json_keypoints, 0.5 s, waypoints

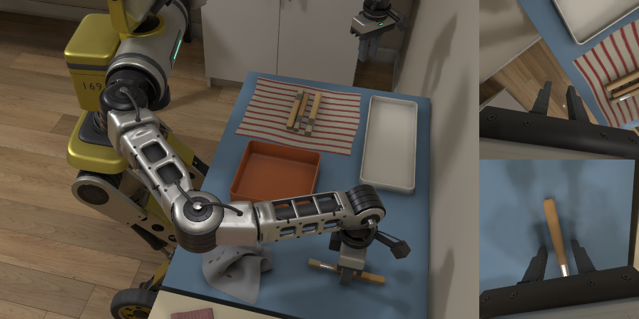R 519 -382 15, 0 0 -100, -15 -99 0, 42. L 577 249 106, 0 0 -100, -81 -59 0, 27. Base. Camera 377 -963 939, -9 68 -73, 99 12 -1
{"right": {"points": [519.0, -381.1, 134.9, 523.6, -350.7, 14.8, 514.0, -412.4, 15.0]}, "left": {"points": [576.4, 248.9, 226.1, 557.6, 234.7, 106.1, 595.8, 262.4, 106.1]}, "base": [0.0, 0.0, 0.000]}

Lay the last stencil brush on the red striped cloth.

{"right": {"points": [518.9, -380.9, 134.1, 520.5, -371.5, 14.0, 517.4, -391.2, 14.1]}, "left": {"points": [576.4, 249.0, 226.1, 557.6, 234.8, 106.1, 595.8, 262.5, 106.1]}}
